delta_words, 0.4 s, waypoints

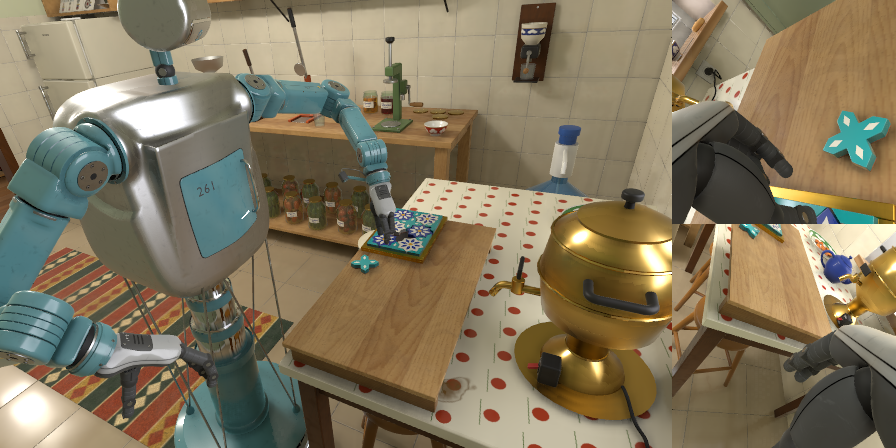R -289 498 411, 0 100 0, 88 0 48, 96, tips 15 -12 123, 21 106 124, 4 106 125. L 85 563 936, 2 100 1, -27 0 96, 18, tips 15 -24 124, 15 -70 125, 6 -43 74. Base. Camera 694, -4 48 87, 100 8 0

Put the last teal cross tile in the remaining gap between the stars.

R right 0t500500500i500500500 L left 36 down 20 near 52 cw 18 tipleft 2 open 1t500500500i500500500m500500500 B500500500
